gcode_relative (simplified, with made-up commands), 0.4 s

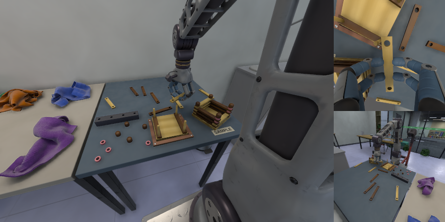R 749 -61 81, 0 0 -100, 91 40 0, 14, tips 19 -17 130, 18 13 130, -18 14 130, -18 -16 130. Base. Head -20 39. Camera 330 161 375, 73 -27 -63, -34 -94 0

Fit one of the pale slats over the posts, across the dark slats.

G91 G1 X-68.4 Y55.0 Z11.1 A0.1 B-0.1 C-16.3 S0.0
